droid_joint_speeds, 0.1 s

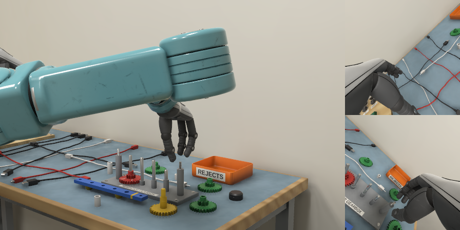R joints 128 62 -114 127 59 -65 73, 520 -247 113, 8 0 -100, 100 1 8, 25, tips 15 27 125, 24 66 125, 6 67 125. L joints 79 63 -32 129 72 -105 51, 459 292 206, 0 0 -100, -100 0 0, 96, tips 15 12 123, 21 -106 124, 4 -106 125. Torso joints 224. Base. Camera -269 -860 375, 77 61 -17, 62 -78 -1

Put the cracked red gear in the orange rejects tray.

[0.13, -0.82, -0.07, -0.11, 0.06, -0.15, 0.68, 0.74, 0.000, 0.000, 0.000, 0.000, 0.000, 0.000, 0.000, 0.000, 0.000, 0.03, 0.00, 0.01, -0.01, 0.02, -0.02, -0.01, 0.00, 0.000, 0.000, 0.000, 0.000, 0.000, 0.000, 0.000, 0.000, 0.000, -0.010, 0.000, 0.000, 0.00]
